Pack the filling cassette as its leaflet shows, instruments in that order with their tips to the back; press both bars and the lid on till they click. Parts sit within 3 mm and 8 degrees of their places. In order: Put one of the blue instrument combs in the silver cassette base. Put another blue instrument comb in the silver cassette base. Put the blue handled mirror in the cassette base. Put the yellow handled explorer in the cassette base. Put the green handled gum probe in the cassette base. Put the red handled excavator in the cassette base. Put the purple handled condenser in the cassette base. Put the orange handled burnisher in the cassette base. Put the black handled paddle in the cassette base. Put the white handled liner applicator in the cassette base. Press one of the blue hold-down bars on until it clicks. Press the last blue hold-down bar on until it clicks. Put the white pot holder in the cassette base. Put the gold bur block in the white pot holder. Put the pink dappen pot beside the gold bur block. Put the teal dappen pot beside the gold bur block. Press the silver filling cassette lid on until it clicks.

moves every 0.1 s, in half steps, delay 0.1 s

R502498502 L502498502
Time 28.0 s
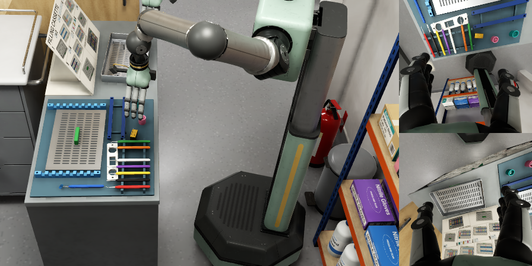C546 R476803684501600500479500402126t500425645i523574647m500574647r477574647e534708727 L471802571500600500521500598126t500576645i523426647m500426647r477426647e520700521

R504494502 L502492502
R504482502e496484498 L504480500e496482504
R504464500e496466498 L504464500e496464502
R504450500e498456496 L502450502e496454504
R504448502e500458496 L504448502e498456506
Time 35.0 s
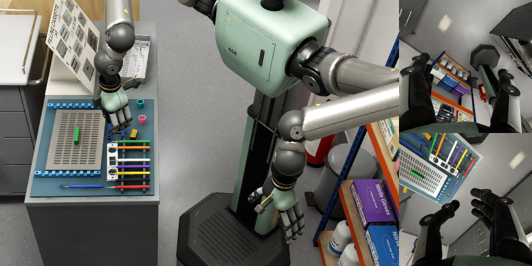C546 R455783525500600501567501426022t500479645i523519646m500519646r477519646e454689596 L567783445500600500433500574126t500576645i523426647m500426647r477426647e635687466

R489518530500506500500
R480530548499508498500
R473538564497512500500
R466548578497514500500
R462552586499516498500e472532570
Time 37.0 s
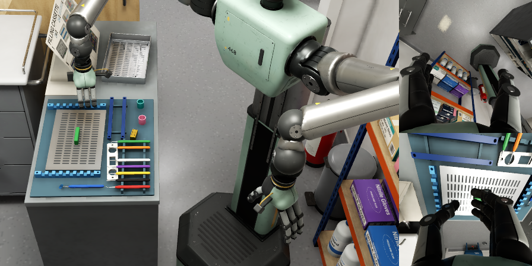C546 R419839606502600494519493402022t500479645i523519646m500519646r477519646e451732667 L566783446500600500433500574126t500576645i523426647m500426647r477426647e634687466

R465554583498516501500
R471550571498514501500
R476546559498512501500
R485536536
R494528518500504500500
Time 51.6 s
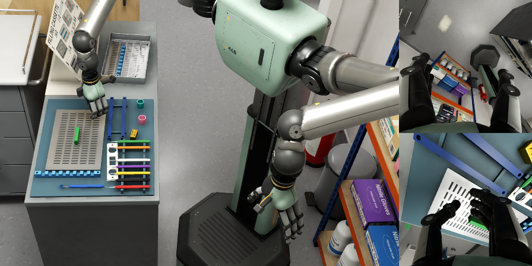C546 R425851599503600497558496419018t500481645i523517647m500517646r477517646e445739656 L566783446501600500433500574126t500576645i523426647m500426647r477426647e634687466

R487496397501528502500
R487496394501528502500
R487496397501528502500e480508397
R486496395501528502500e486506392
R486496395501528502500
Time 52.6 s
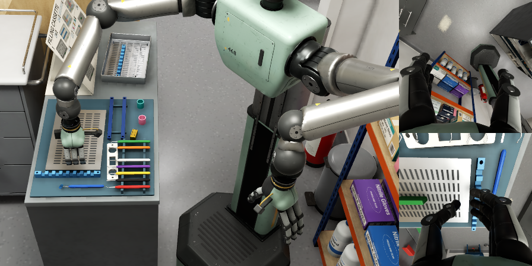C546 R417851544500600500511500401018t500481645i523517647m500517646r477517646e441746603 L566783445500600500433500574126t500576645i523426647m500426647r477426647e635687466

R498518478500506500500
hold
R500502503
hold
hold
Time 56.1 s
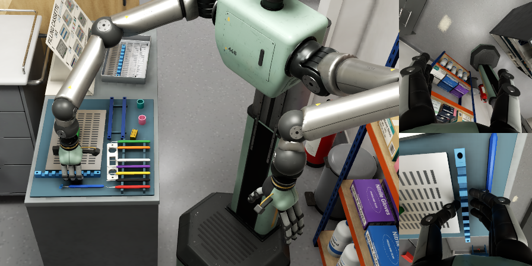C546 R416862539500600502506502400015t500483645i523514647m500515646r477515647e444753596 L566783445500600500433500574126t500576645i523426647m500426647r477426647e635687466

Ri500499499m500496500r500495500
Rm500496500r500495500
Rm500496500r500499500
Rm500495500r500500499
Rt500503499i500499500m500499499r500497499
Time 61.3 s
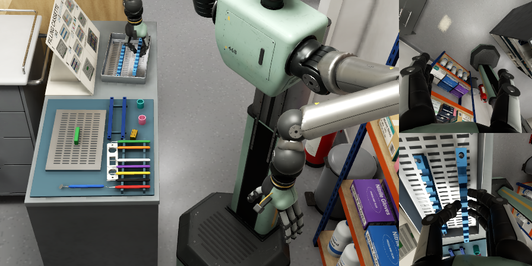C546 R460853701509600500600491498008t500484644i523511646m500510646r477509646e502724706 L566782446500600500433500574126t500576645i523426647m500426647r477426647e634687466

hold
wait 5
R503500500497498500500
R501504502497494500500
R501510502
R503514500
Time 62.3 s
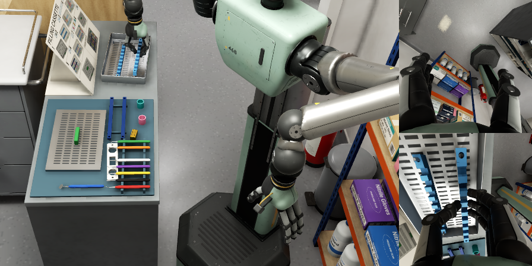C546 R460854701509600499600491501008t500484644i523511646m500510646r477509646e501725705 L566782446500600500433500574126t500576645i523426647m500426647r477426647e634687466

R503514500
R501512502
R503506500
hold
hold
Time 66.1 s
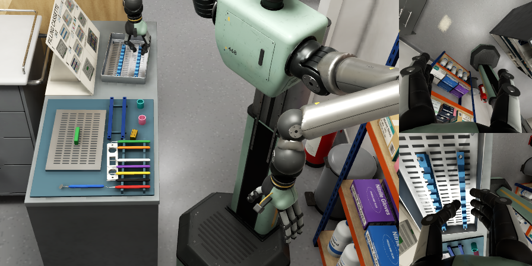C546 R460851701509600499600491501021t500480646i523519648m500518647r477519648e504723706 L566782446500600500433500574126t500576645i523426647m500426647r477426647e634687466

Rt500458504i500567493m500541503r500560496
Rt500454498i500567482m500544498r500563486
Rt500465496i500540484m500535495r500545484
Rr500524487
Rt500487496i500511492r500513491
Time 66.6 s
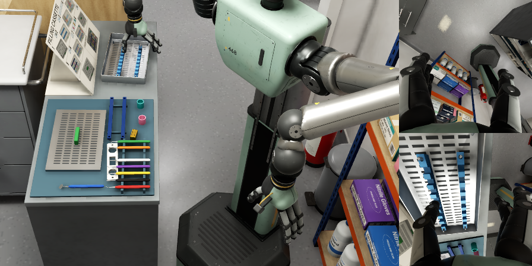C546 R460851701509600499600491501123t500431647i523593636m500571648r477592637e504723706 L566782446500600500433500574126t500576645i523426647m500426647r477426647e634687466

Rt500492497r500510493
R502500499t500498498i500507494m500499500r500508494
R500500484500504500500t500503499m500495500
R496500467499508498500t500508500m500492500
R492500444499514498500t500509500m500490500
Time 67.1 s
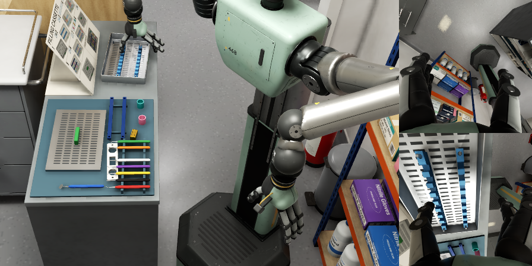C546 R460851697509600498600491498122t500429645i523602629m500569647r477603629e503724706 L566782446500600500433500574126t500576645i523426647m500426647r477426647e634687466

R489500424499520498500t500511499m500490499
R483500408500524497500t500509499m500489499e472520495
R481500396500526497500t500507500m500490500e464526491
R481502393499526498500t500506500m500490500e453522484
R481502393499526498500t500506500m500489500e449526480
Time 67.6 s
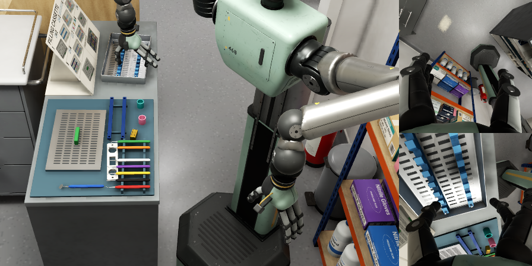C546 R455852672511599496597489476094t500442645i523602629m500553647r477603629e494729703 L566783446501600500433500574126t500576645i523426647m500426647r477426647e634687466

R483500395500526497500t500507500m500488496
R484500396500526497500t500508499m500488491
R481500393499526498500t500508500m500489488
R483502395499526498500t500509498m500490488
R483500395497526497500t500509495m500490492
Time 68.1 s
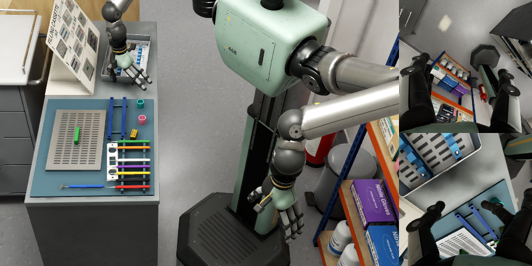C546 R449852643511599493588487454064t500452645i523602629m500534635r477603629e476734694 L566783446500600500433500574126t500576645i523426647m500426647r477426647e634687466

R483500395497528497500t500509491m500490496
R483500395497528500500t500509489m500490499
R483500395497526500500t500509488
R483500395497526497500t500510492m500495500
R483500392497526497500t500508496m500495500e435504422
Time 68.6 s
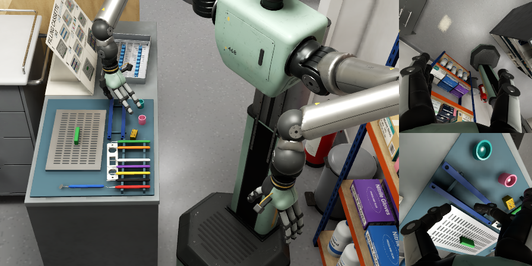C546 R444853615511599489573484433036t500467630i523602629m500521631r477603629e458737678 L566782446500600500433500574126t500576645i523426647m500426647r477426647e634687466

R483502395499526498500t500507499e441504416
R481500393497528500500t500506500
R484502396497528500500t500507500
R483498395497526500500
R484500396499526498500t500505500
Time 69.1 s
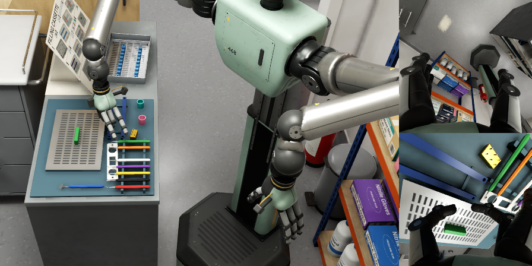C546 R438854586509598485554483417023t500476629i523602629m500518631r477603629e445739656 L566783446500600500433500574126t500576645i523426647m500426647r477426647e634687466

R483500395497526500500t500504500
R483500395496526498500t500500499i500500501m500497499e477512413
R484500396496526498500t500503498i500498502m500493497r500497502e481512409
R483498395497526500500t500502500i500500501m500501500r500499500e487512409
R483500395497526500500r500501499e492514406
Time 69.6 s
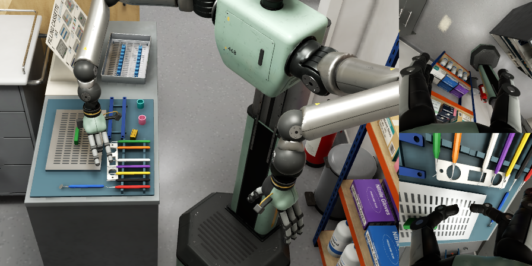C546 R433855557506598481531480407016t500480628i523602630m500514629r477600631e439743632 L566783446500600500433500574126t500576645i523426647m500426647r477426647e634687466

R483500395497528500500i500501499
R484500399497526500500r500501499
R485502411497522500500
R488506429498518501500
R491514455498512501500
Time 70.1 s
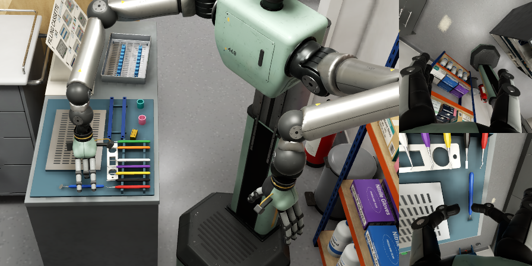C546 R428856531502598479510479403019t500481629i523602629m500518631r477602629e440748610 L566783445500600500433500574126t500576645i523426647m500426647r477426647e635687466

R496518480498506501500
R499514496
hold
hold
hold
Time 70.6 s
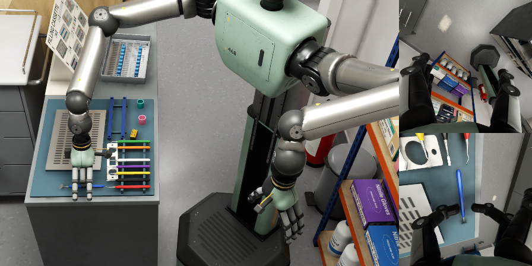C546 R427859528501598479507479403019t500481629i523602629m500518631r477602629e441750606 L566783446500600500433500574126t500576645i523426647m500426647r477426647e635687466

hold
R501498502
hold
R501498504
hold
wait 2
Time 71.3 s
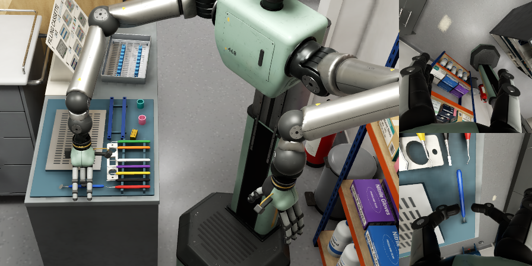C546 R427859528501598479507479403019t500481629i523602629m500518631r477602629e441750606 L566783445500600500433500574126t500576645i523426647m500426647r477426647e635687466

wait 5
R501504502
R501512502
R500522503499502498500
R501526504
R503524503
R501522502
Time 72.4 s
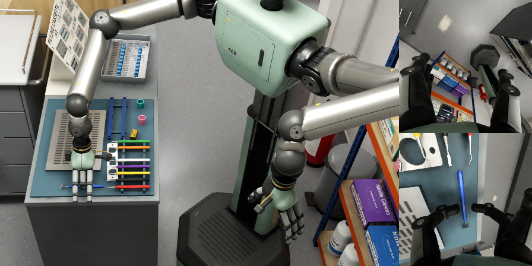C546 R427863528502598478507478403019t500481629i523602629m500518631r477602629e442753606 L566783445500600500433500574126t500576645i523426647m500426647r477426647e635687466

R501518502
R500512503
hold
hold
hold
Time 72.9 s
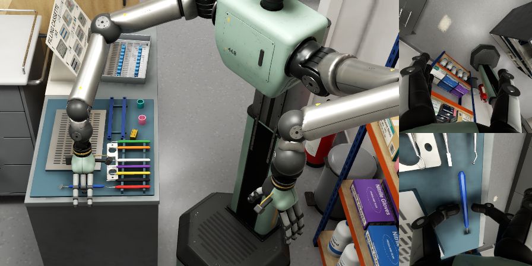C546 R427867528502598478506478403019t500481629i523602629m500518631r477602629e443755604 L566783445500600500433500574126t500576645i523426647m500426647r477426647e635687466

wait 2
Rt500504500m500497500
Rt500505500m500495500
Rm500495500
Rt500504500m500495500
Rt500503500m500495500
Rt500503500m500495500
Rt500504500m500495500
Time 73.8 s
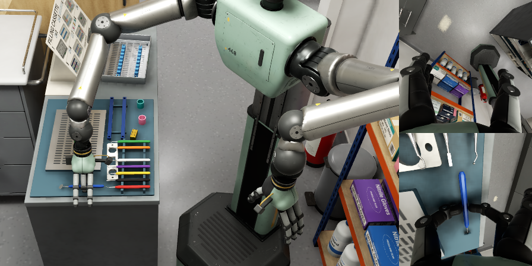C546 R427868528502598478506478403006t500487629i523602629m500511631r477602629e443755604 L566783445500600500433500574126t500576645i523426647m500426647r477426647e635687466

Rt500499500m500498500
Rt500501499i500499501m500497498r500499501
Rt500502497i500495504m500494495r500497503
R501494502t500503497i500494505m500494496r500494505
R503482503t500504497i500494505m500493496r500494505
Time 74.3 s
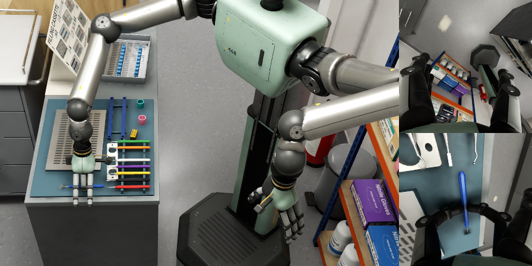C546 R427867528502598478506478403004t500487629i523600631m500509631r477601630e443755604 L566783445500600500433500574126t500576645i523426647m500426647r477426647e635687466

R502468509i500494505r500494505e493478504
R502458514i500493505r500494505
R504458533i500493505r500493505
R510466559i500493504r500493504
R512476583500502500500i500493504r500493504
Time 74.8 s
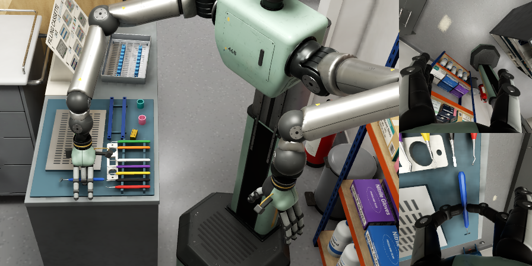C546 R428859533502598478506478403004t500487629i523590638m500509631r477591638e440749614 L567783445500600500433500574126t500576645i523426647m500426647r477426647e635687466

R513486601i500493504r500493504
R514492608500502500500i500493504r500493504
R517494611i500493504r500493504
R517494608500502500500r500494503e513482593
R517494611
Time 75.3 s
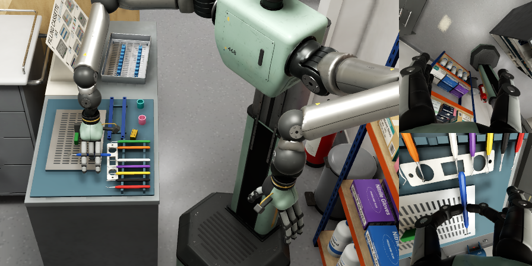C546 R432856560501598478505478403004t500487629i523580644m500509631r477581644e441745641 L566783446500600500433500574126t500576645i523426647m500426647r477426647e635687466

R516492607
R517494611502502499500
R517494608
R517494608500502500500
R517494608500502500500
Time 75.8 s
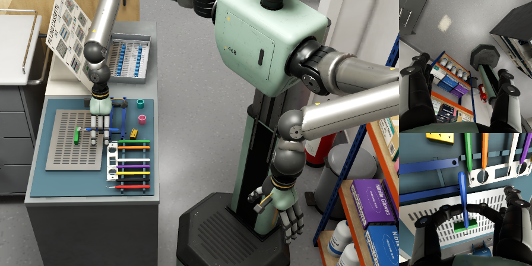C546 R437854589501598478503478403004t500487629i523578645m500509631r477578645e451740667 L566783446500600500433500574126t500576645i523426647m500426647r477426647e634687466

R517494611
R517494608500502500500
R517494608
R517494608500502500500
R517492608e571482561
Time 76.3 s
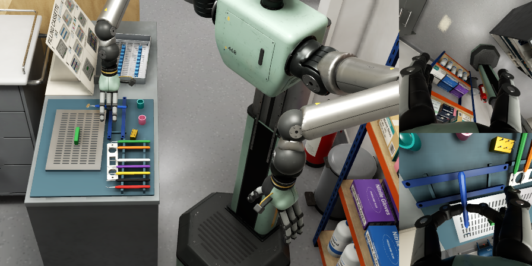C546 R441852618500598478501478402004t500487629i523578645m500509631r477578645e468734688 L566783446500600500433500574126t500576645i523426647m500426647r477426647e634687466

R519492607502502499500e572484555 Le500504500
R520492608e570484546
R516492607500502500500
R517494608
R517496608500502500500
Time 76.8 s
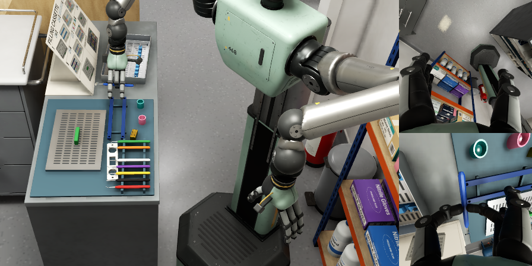C546 R445851647500598478500478402004t500487629i523578645m500509631r477578645e488728701 L566782446500600500433500574126t500576645i523426647m500426647r477426647e634687466

R517494605
R515502597500502500500e542484517
R512516581e523496509
R509526552e504508502
R506528529
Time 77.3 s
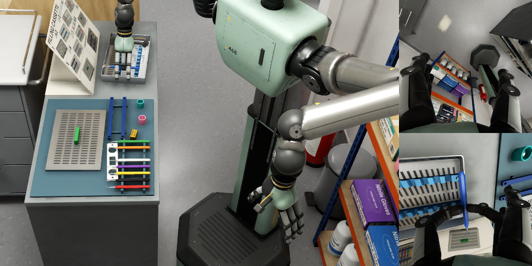C546 R449852672500597478498478403004t500487629i523578645m500509631r477578645e496726704 L566782446500600500433500574126t500576645i523426647m500426647r477426647e634687466

R502522509
hold
hold
hold
hold
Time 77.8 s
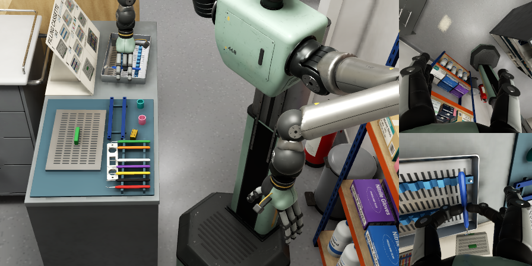C546 R449856674500597478498478403004t500487629i523578645m500509631r477578645e495727703 L566782446501600500433500574126t500576645i523426647m500426647r477426647e634687466

hold
hold
R502500499
hold
hold
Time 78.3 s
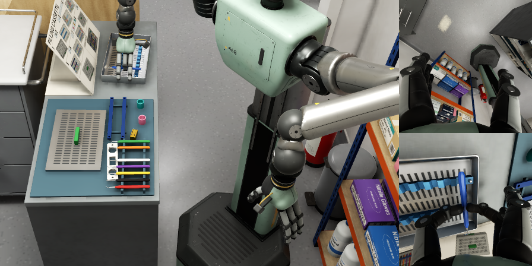C546 R449857674500597478498478403004t500487629i523578645m500509631r477578645e495727703 L566782446500600500433500574126t500576645i523426647m500426647r477426647e634687466

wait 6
R503500500498502501500
R503500500496502501500
R503502500494500499500
R501504502494500499500
R501504502493500501500
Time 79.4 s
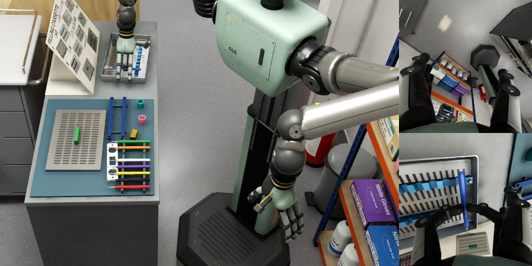C546 R450857673500597475498475403004t500487629i523578645m500509631r477578645e495727704 L566782446500600500433500574126t500576645i523426647m500426647r477426647e634687466

R503504503493500501500
R503502500
R503504500496500501500
R503508500496500501500
R501514502
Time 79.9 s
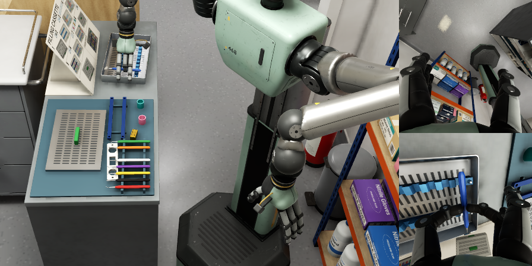C546 R450859674499595470498470405004t500487629i523578645m500509631r477578645e495729704 L566782446500600500433500574126t500576645i523426647m500426647r477426647e634687466

R503520500
R503522500
R501518502
R503512500
hold
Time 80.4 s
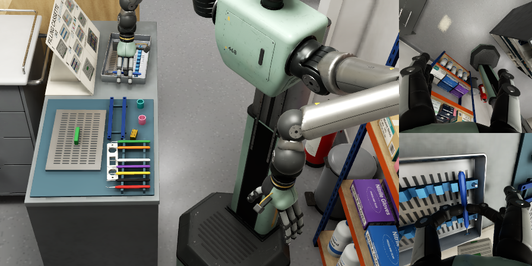C546 R449864674499595469498469405004t500487629i523578645m500509631r477578645e491731702 L566783446500600500433500574126t500576645i523426647m500426647r477426647e634687466

hold
R503502500500500500500
hold
Rt500503499m500495497
Rt500501500m500498499
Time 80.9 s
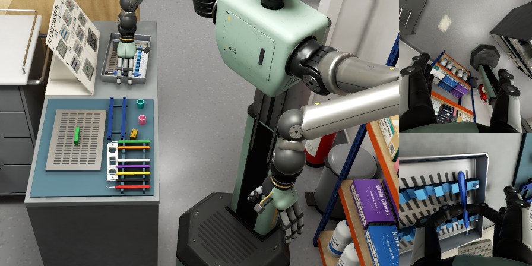C546 R450864674499595469498469405004t500487629i523578645m500509630r477578645e491731702 L566783446500600500433500574126t500576645i523426647m500426647r477426647e634687466

Rt500499500m500501500
hold
Rt500499500m500502500
Rt500498499
Rt500496500m500505501
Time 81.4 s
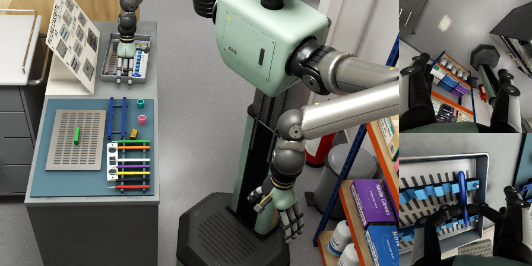C546 R450864674499595469498469405006t500486629i523578645m500509630r477578645e491731702 L566783446500600500433500574126t500576645i523426647m500426647r477426647e634687466

Rm500506501
Rt500498500m500507501
Rm500507501
Rm500506502
hold
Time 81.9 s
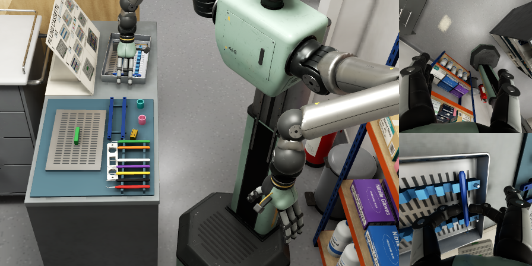C546 R450865674499595469498469405014t500483629i523578645m500515630r477578645e491731702 L566782446500600500433500574126t500576645i523426647m500426647r477426647e634687466

R502496499
R502484499
R503470500
R504454502i500510495m500499500r500510495
R504444502i500516490r500514492
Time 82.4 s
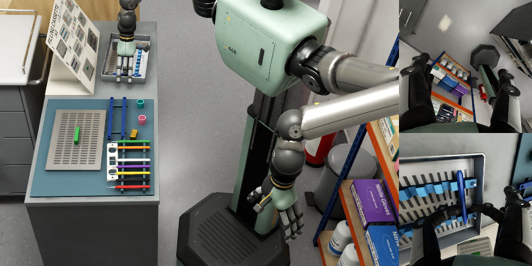C546 R449860674499595469498469405017t500483629i523579645m500517631r477579645e495728703 L566782446501600500433500574126t500576645i523426647m500426647r477426647e634687466

R503448500i500517489r500514492
R503464500i500514490r500513491e519490505
R502482499i500510492r500511491
Ri500506495r500508493
Rr500505496
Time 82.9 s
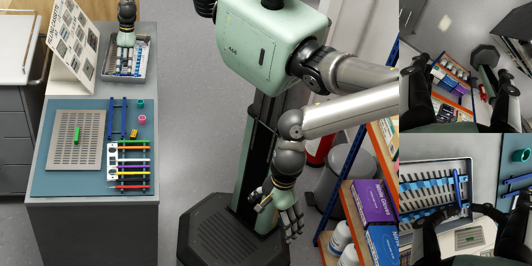C546 R450851673499595469498469405016t500482629i523600632m500516631r477598632e499725705 L566783446500600500433500574126t500576645i523426647m500426647r477426647e634687466

Rr500503498
Rt500500501
R504498502t500494507i500497503m500506506r500496503
Rt500478516i500488509m500524515r500488509
Rt500455517i500481513m500539516r500479513
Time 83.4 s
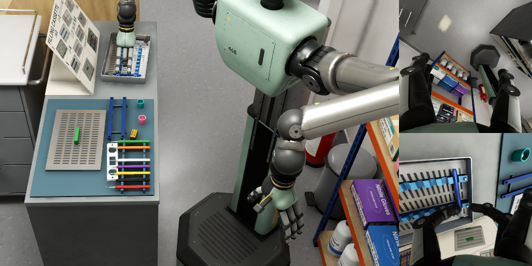C546 R450851674499595469498469405022t500480632i523601631m500519635r477600631e499725705 L566782446500600500433500574126t500576645i523426647m500426647r477426647e634687466

Rt500453511i500476514m500546510r500477514
Rt500462502i500482509m500532502r500482509
Rt500478497r500490505
Rt500489497m500510498
hold
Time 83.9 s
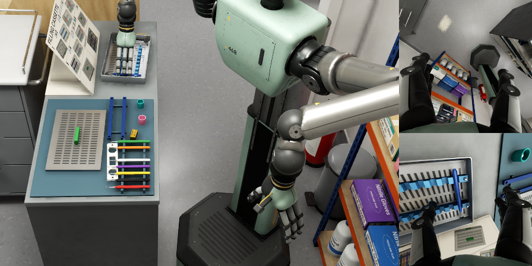C546 R450851674499595469498469405123t500428646i523575646m500568648r477575646e499725705 L566782446500600500433500574126t500576645i523426647m500426647r477426647e634687466

R503496500t500500499i500498500m500500499r500498500
R502484499t500504500i500495500m500493500r500494500
R502470493t500508500i500492500m500490500r500492500
R505468478t500510500i500490500m500490500r500490500
R508472460t500510500i500489500m500489500r500490500
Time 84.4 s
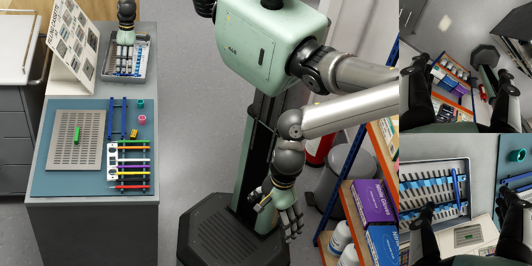C546 R450847673499595469498469405115t500432646i523567647m500564647r477567647e502722705 L566782446500600500433500574126t500576645i523426647m500426647r477426647e634687466

R510484440503498500500t500508500i500489500m500490500r500489500
R512496427504498499500t500506500i500489500m500489500r500489500
R513502422t500506499i500489500m500489500r500489500e476514494
R511504423503498500500t500506499i500489500m500489500r500489500e474518493
R513504422503498500500t500507499i500489500m500489500r500489500e470520492
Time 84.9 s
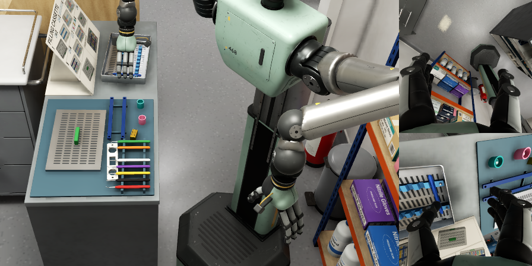C546 R452845655500596472498472404088t500442646i523550647m500548647r477550647e497724704 L566783446501600500433500574126t500576645i523426647m500426647r477426647e634687466

R513502424503498500500t500508500i500489500m500489500r500489500
R511502423503498500500t500509500i500488500m500489500r500489500
R513502422503498500500t500510500i500488500m500489500r500488500
R513502422503498500500t500511500i500488500m500488500r500488500
R511502423503498500500t500510500i500488500m500488500r500488500
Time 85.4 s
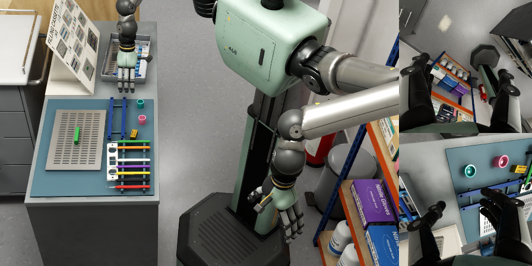C546 R455846634500597475501475403061t500454645i523533647m500532647r477534647e485729699 L566782446500600500433500574126t500576645i523426647m500426647r477426647e634687466

R513502424503500500500t500510500i500488500m500488500r500488500
R513502422503500500500t500510500i500488500m500488500r500488500
R511502423503498500500t500511500i500494500m500494500r500493500
R513502422503498500500t500512500i500494500m500495500r500494500
R514504423503498500500t500513500i500496500r500495500
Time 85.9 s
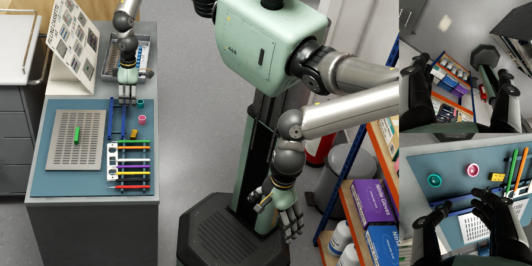C546 R457847613501597478502478403032t500468645i523518647m500517647r477519647e468735688 L566783446500600500433500574126t500576645i523426647m500426647r477426647e634687466

R514502423503498500500t500513500
R513502424503498500500t500502499i500498499m500498499r500498499
R513502422503498500500t500504499i500497499m500497499r500497499
R511502423503498500500t500503500i500499500m500499500r500500499e443518410
R511502423504498502500t500505500r500501500
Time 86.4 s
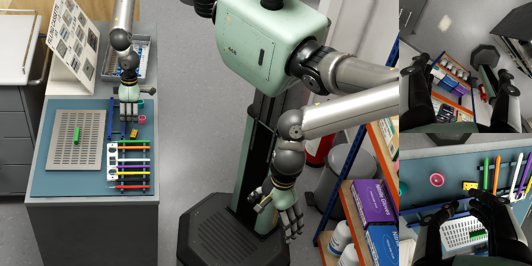C546 R461848592501598481503481402018t500478645i523514646m500514647r477514646e451741668 L566783446500600500433500574126t500576645i523426647m500426647r477426647e634687466

R513502422t500505500m500501500
R514504423504500499500t500502499i500499499m500499499r500499500
R514502423504498499500t500502500i500501500m500501500r500500501
R513500424503498500500i500501500m500501500
R513502424503498500500e479508403
